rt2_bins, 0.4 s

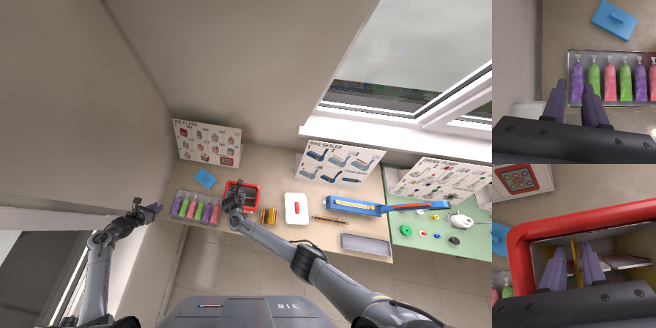R 403 45 168, 45 -8 -89, -17 -99 0, 26. L 322 469 180, 50 -18 -85, -34 -94 0, 26. Base. Head 0 69. Camera 216 0 1074, 36 0 -93, 0 -100 0

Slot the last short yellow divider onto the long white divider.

0 128 128 136 128 128 128 185 128 128 128 128 128 128 185 128 128 128 128 128
